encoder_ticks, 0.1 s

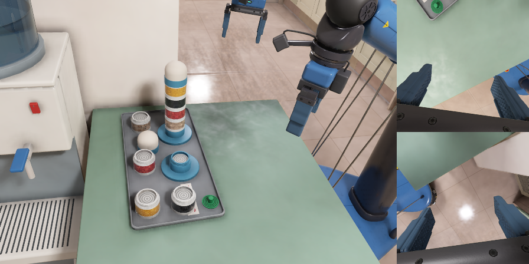R joints -13 16 94 2 -105 117, 534 -104 208, 8 4 -100, 97 -24 6, 94. L joints 19 15 102 1 -112 124, 503 355 239, 9 1 -100, -61 -79 -6, 94. Torso joints 830. Base. Camera 787 866 625, -11 -77 -63, -99 10 6
1901,2234,3112,2067,852,3384,94,2259,2213,3210,2061,776,3457,94,830,0,0,2048

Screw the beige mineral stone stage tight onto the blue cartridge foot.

1905,2233,3113,2069,853,3381,94,2255,2212,3213,2059,774,3461,94,830,20,41,1981
